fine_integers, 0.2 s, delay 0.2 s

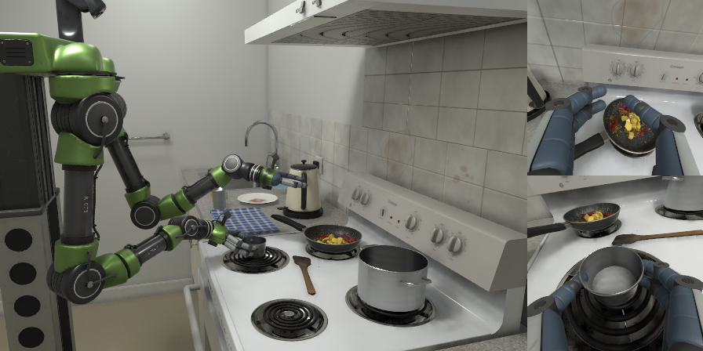R 516 -20 963, 89 -18 -41, -21 -98 -1, 69, tips 0 -47 145, 12 41 146, -12 38 146. L 716 61 1139, 97 1 -25, 1 -100 0, 24, tips 0 21 145, 12 -20 146, -12 -20 146. Camera 212 -1254 1467, 27 94 -21, 96 -27 0
51633,-2012,96296,25370,-2711,16483,6929,0,-4725,14503,1152,4075,14641,-1151,3752,14611,71561,6051,113871,-24825,-71,-19135,2436,0,2126,14521,1151,-2020,14644,-1152,-2020,14644

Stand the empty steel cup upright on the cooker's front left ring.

51763,-1943,96140,25370,-2708,16486,5453,0,-2294,14218,1152,2108,14332,-1151,1772,14169,71460,6019,113981,-24827,-74,-19133,2484,0,2151,14528,1151,-2056,14654,-1152,-2056,14654
